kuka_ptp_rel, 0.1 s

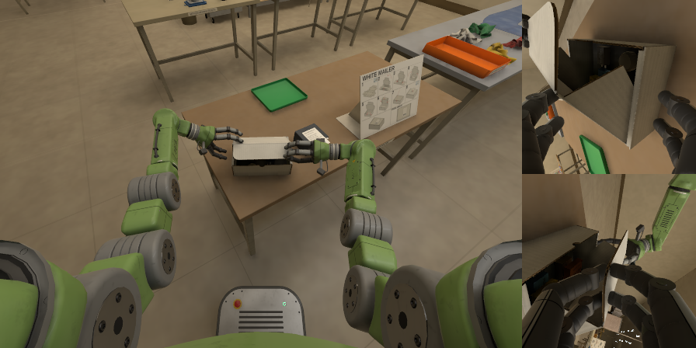R joints 17 13 41 36 119 -120 -67, 604 -100 165, 17 96 -21, -23 24 94, 0, tips 19 -5 146, 18 7 146, -18 4 145, -18 -8 146. L joints 12 36 28 26 90 -113 -59, 674 122 124, 13 -78 -61, -2 61 -79, 110, tips 19 63 147, 18 -63 147, -18 -62 146, -18 63 146. Torso joints 703. Base. Head 0 55. Camera 107 0 739, 57 0 -82, 0 -100 0

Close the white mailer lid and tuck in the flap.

R: PTP_REL {A1 -0.15, A2 0.86, A3 0.72, A4 -1.46, A5 0.12, A6 -1.39, A7 4.58}
R: GRIP(0.4)
L: GRIP(109.3)
